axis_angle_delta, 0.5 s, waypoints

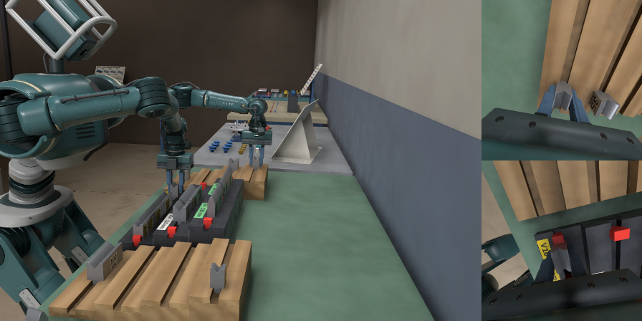R 314 165 46, 0 -1 -100, 100 0 0, 26. L 559 418 88, 0 0 -100, -100 1 0, 26. Base. Camera 665 -1099 470, -11 96 -24, 99 11 3

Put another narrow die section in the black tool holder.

right position: 0.0 -0.1 2.1; rotation: 0.78 -0.42 0.47 0.5; gripper: 3.6
left position: -0.6 -0.7 2.2; gripper: 1.6
base: -0.1 0.0 0.0
